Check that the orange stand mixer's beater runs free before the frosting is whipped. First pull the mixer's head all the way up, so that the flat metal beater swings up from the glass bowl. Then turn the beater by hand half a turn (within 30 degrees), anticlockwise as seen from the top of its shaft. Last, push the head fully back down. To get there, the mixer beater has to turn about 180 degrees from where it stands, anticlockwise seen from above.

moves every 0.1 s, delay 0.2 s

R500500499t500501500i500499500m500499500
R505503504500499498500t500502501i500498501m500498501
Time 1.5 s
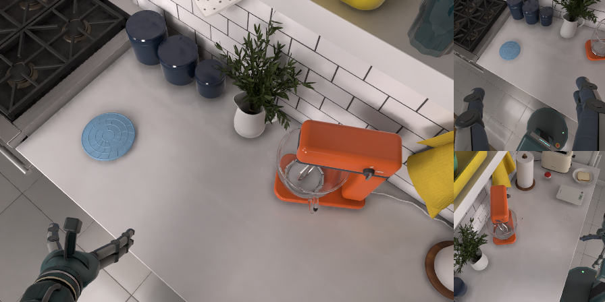C566 R437657280499573568599512489106t500437622i510562623m490562623e483630209

R513509511501497495500t500507503i500495502m500495502e497500492
R523517519502495491500t500503501i500498501m500498501e495500488
R533524524502494487500t500506502i500495501m500495501e495500489
R540527528502492485500t500509502i500493502m500493502e491499490
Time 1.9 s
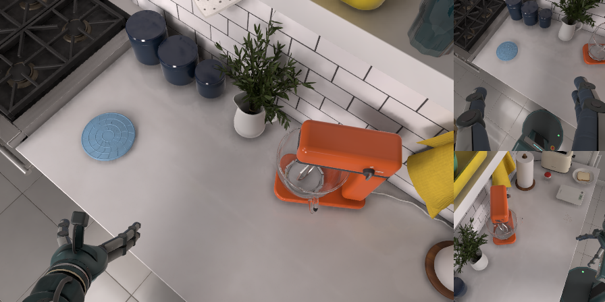C566 R443661286501573569600505493104t500441624i510559625m490559625e482630206

R544529530502490484500t500510502i500493502m500493502e489498494
R545530529503489484500t500494497i500505498m500505498e489498500
R546531528504488484500e489499506
R547531527505487484500
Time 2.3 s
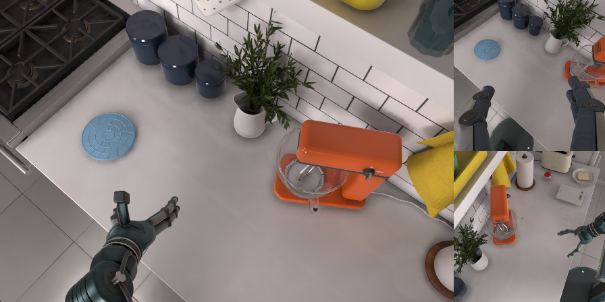C566 R461674299508569572598482507091t500448626i510554626m490554626e478629204

R548531526505487483500
R548531525505487483500
R549531524506486484500
R550531522507486483500
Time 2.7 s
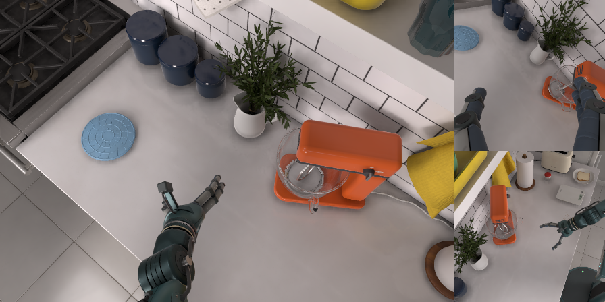C566 R482687310509562578587458523106t500439622i510561623m490561623e476630213

R550530520507487483500
R551530517509488483500e527519537
R550531516510488483500
R548532516512490481500
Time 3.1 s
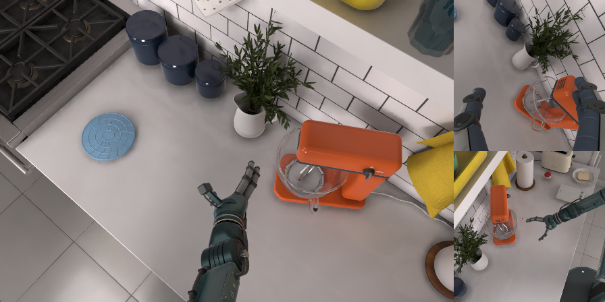C566 R504701320507551586568435533106t500438622i510561623m490561623e485636229

R547533514514492480500
R546533511516495478500
R545534510517498475500
R541532508517501473500
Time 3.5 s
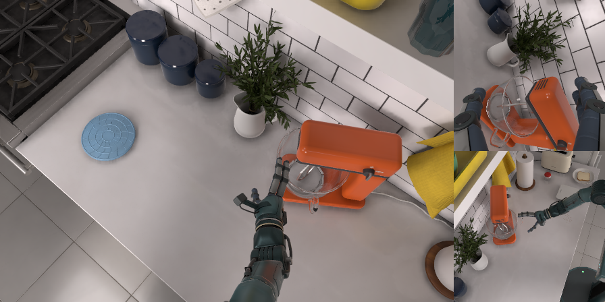C566 R525715327508531595541412525106t500438622i510561623m490561623e501653242

R534528506516503474500
R523521503512503479500
R513514500508503486500
R506507499504502493500
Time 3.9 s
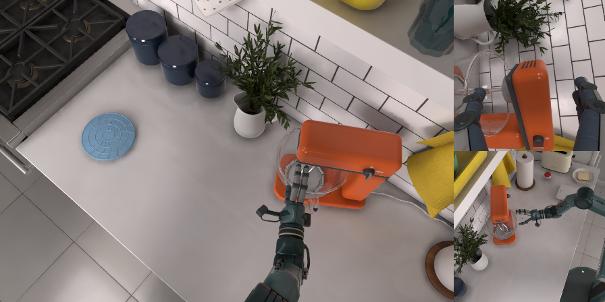C566 R541727329517505598506400504106t500438622i510561623m490561623e511676248

hold
hold
hold
hold
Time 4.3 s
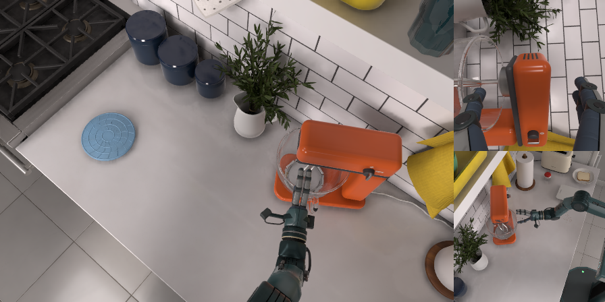C566 R542729329519500598500400500106t500438622i510561623m490561623e512680249

hold
R498499499
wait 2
R500499501
R502499510
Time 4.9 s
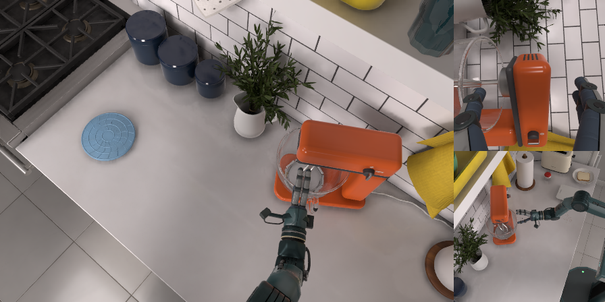C566 R542729329519500598500400500106t500438622i510561623m490561623e512680249

R504499519
R505499526
R506499529t500505500i500496500m500496500
R506499529t500506500i500495500m500495500
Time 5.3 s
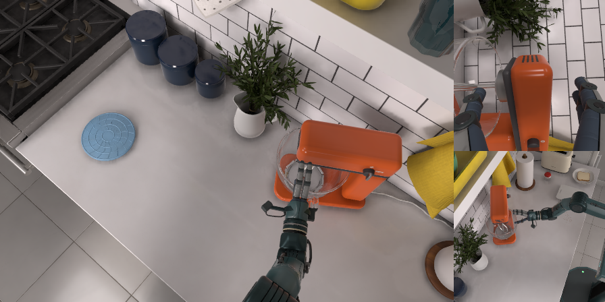C566 R544729337519500598500400500106t500438622i510561623m490561623e512683253

R506498527501501499500
R505498520t500504500i500496500m500496500
R503499513500501500500t500503500i500496500m500496500
R501499505t500503500i500496500m500496500
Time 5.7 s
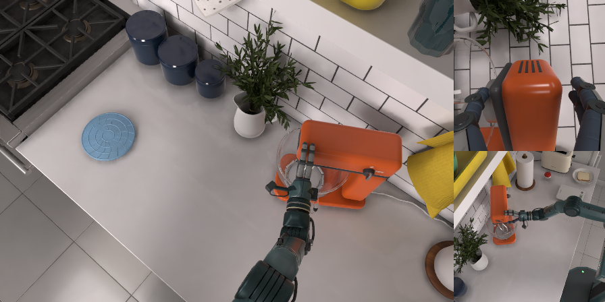C566 R547728349519499598499400500096t500445622i510555623m490555623e512688260

Rt500497500i500496499m500496499
Rt500497500i500496499m500496499
Ri500496500m500496500
Ri500495500m500495500
Ri500494500m500494500
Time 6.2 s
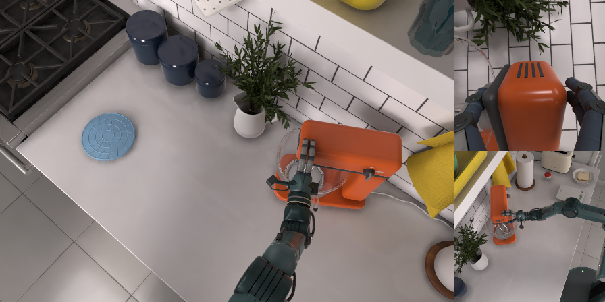C566 R547728351520500598500400500091t500442622i510547623m490547623e511689261

Rt500502500i500499500m500499500
Rt500511502i500495501m500495501
R500500498t500519502i500490501m500490501
Rt500523502i500484501m500484501
Rt500519502i500483501m500483501
Ri500482501m500482501
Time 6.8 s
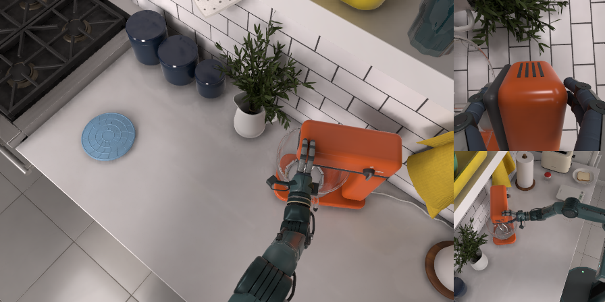C566 R547729351520500598500400500085t500448622i510548623m490547623e511689261

R500494498500500502500
R502486498501500506500m500483500
R505476497502500511500i500484500m500484500
R508466496502500515500t500521502i500487500m500486500
R511460495503500518500e502477490
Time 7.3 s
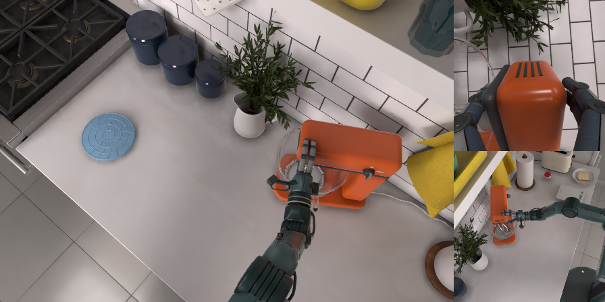C566 R548726351519499598505400498086t500445622i510545624m490545623e512686260

R514459495503500519500
R516462494503500519500
R517465494503500518500
R519467494502499518500
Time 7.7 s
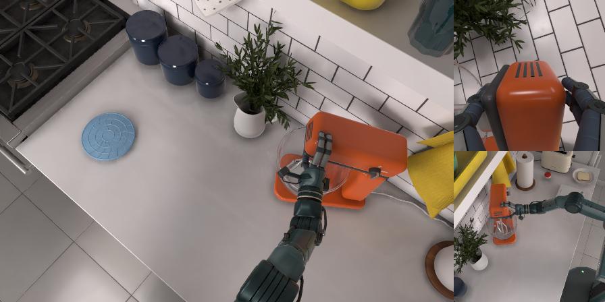C566 R554711350520499598531405493085t500446622i510545624m490545623e513676256

R521468493503499518500
R521471493503500517500
R521475493502500516500
R519479494502499514500
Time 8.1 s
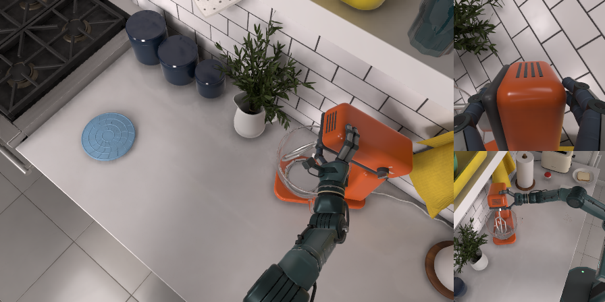C566 R563698348520499598556418488085t500446622i510546623m490546623e516671254

R514484494502499511500
R508489496501499507500t500519502i500484500m500484500
R504492497501500504500
R501494497500500502500
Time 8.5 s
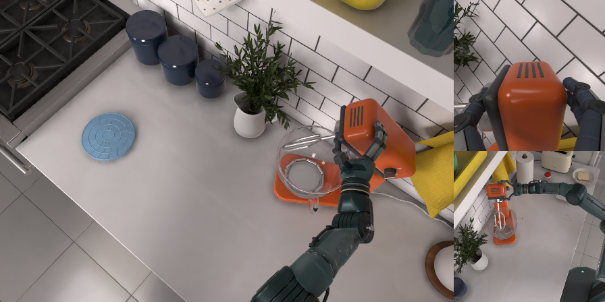C566 R573690346520500598572432485085t500447622i510547623m490547623e519672254

hold
R500495497t500522503i500487501m500487501
hold
R499495497500499502500
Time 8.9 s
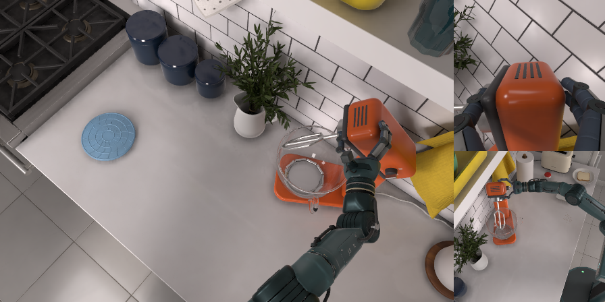C566 R573690346520500598573433485086t500444621i510545623m490545623e519672254

hold
hold
R498498496500499500500t500511502i500494500m500494500
R497499495t500501500i500500501m500500501
R497499494499500500500t500498500i500501500m500501500
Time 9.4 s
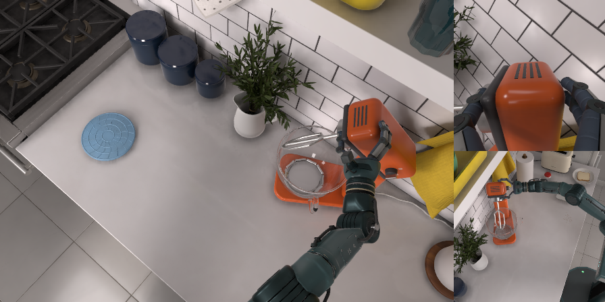C566 R573690346520499598573434484086t500444621i510544623m490545623e519673254

R496500492t500497500i500502500m500502500
R494501483t500497500i500503500m500504500
R492502474499499500500t500495500i500510500m500510500
R489504465t500496501i500513500m500513500
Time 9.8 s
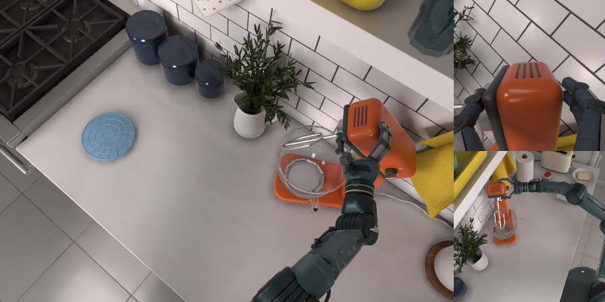C566 R572689344521499598572433484091t500441621i510547624m490547623e519669251

R484506462498500500500t500498501
R473515477497502501500t500501501
R462524496495504501500
R458530509494504501500t500501501
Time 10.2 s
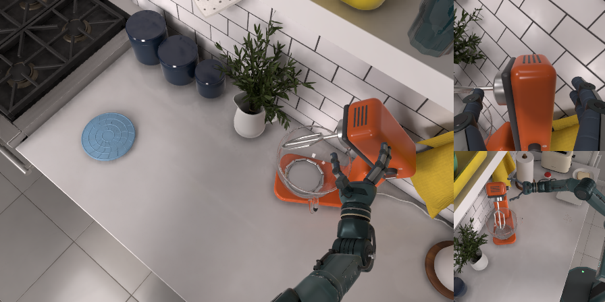C566 R567692329522501598572433484106t500437621i510560624m490560623e516660242

R458530515494504501500t500506501i500497500m500496500e481500514
R463529518495504501500i500496500
R470525519496504501500t500505500m500496500
R482518524497503501500t500503500i500496500m500496500
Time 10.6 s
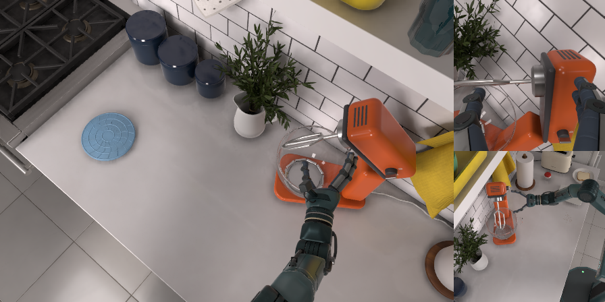C566 R550705334528509596573433485103t500441623i510559624m490558624e508659248

R495511528t500500501i500499500m500499500
R504507527t500507502i500495501m500495501
R507503524t500501500i500499500m500499500
R506501519t500508501i500494501m500494501
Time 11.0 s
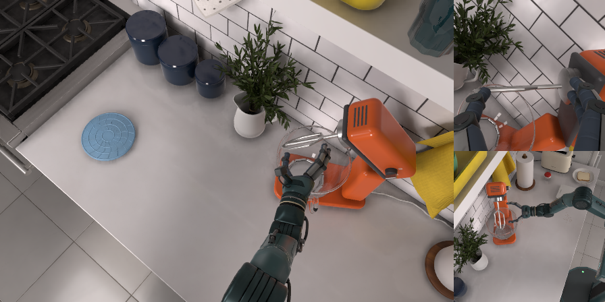C566 R544713345531512594573433485096t500444623i510555624m490554624e505665258

R504500513t500498498i500501499m500501499
R502499506t500503500i500497500m500497500
Rt500496499i500502499m500503499
Rt500497499i500502499
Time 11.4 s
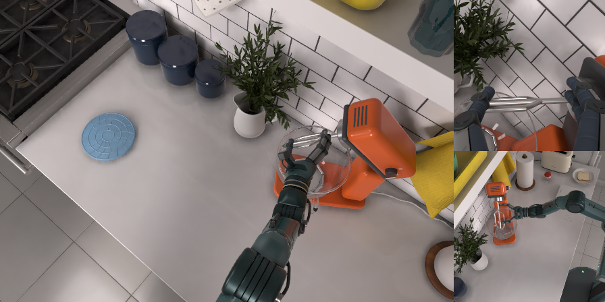C566 R547714353531513594573433485088t500449623i510552624m490551624e506669262

hold
R500500498
R504506494
R509511490
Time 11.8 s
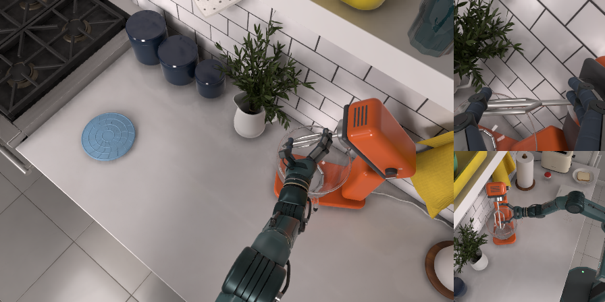C566 R547714353531513594573433485093t500446622i510553623m490553623e506669262

R511512488500499499500
R511514487500499499500
R511514489501499500500
R512514492502499500500
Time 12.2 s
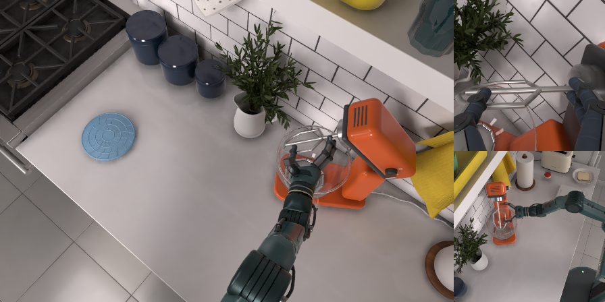C566 R551719349530512595573433486094t500445622i510554623m490553623e509673261

R513514497
R514514502501499499500
R513513507501498499500
R512511511502498500500
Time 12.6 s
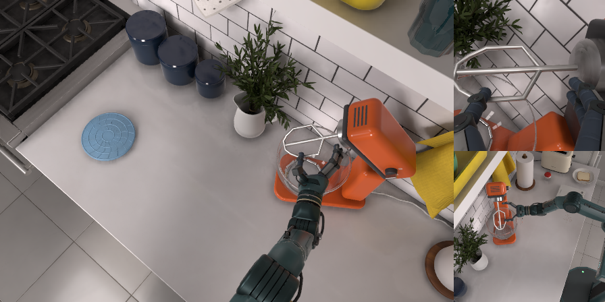C566 R557726348529510595572433485094t500445622i510554623m490553623e513681261

R510508514
R507504517
R504500517501500499500
R502498515501499499500
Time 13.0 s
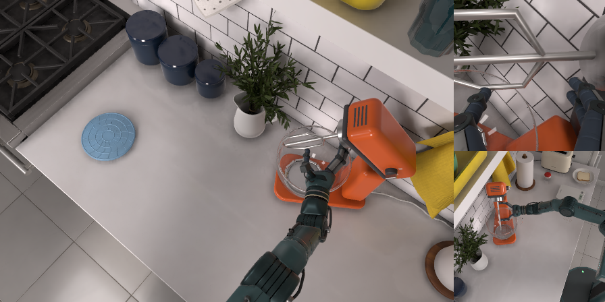C566 R562730355527509596573433486094t500445622i510554623m490553623e514692265

R500497512501499500500
R498496508
hold
hold
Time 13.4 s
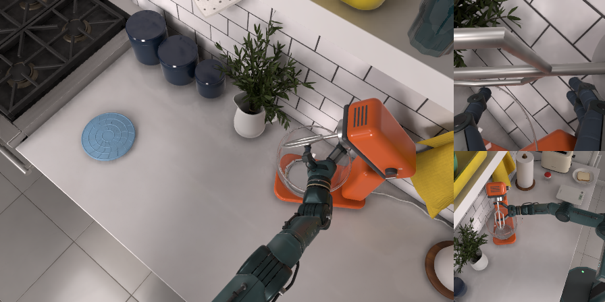C566 R562729361525507596573433486094t500445622i510554623m490553623e512699268

R499498498
hold
hold
hold
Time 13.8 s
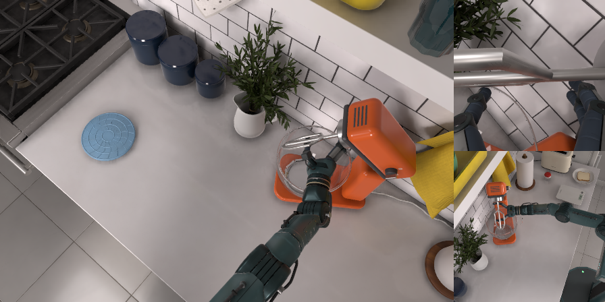C566 R562729361526507596573433486094t500445622i510554623m490553623e512699269

hold
hold
R499498497
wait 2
R498499498
hold
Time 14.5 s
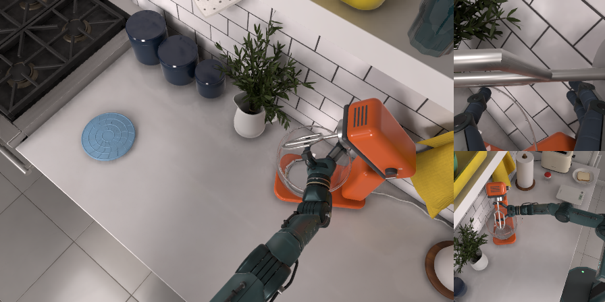C566 R562729361526507596573433486094t500445622i510554623m490553623e512698269

R497498492
R494498480
R491497466501500500500
R489495456
R489491453e504471470
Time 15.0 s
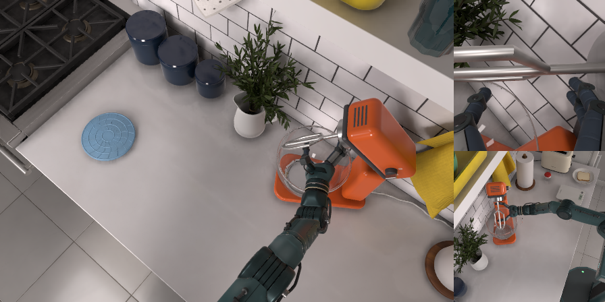C566 R560728354526507596573433485094t500445622i510554623m490553623e514690264

R491485455501499500500e503473469
R499474464502498500500t500493500i500507500m500507500
R509461477502497500500
R515454486502497500500
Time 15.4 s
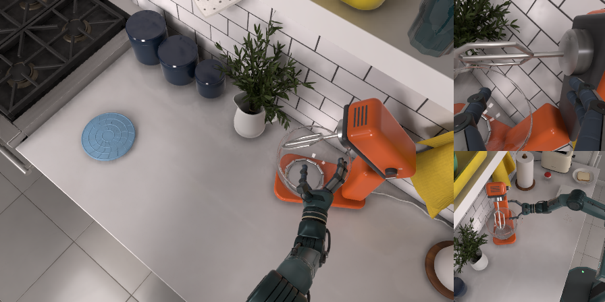C566 R558721335526505597573433484097t500444622i510555623m490555623e516677251

R517452490502497499500
R516453491503498499500
R514457491503498500500
R511465493
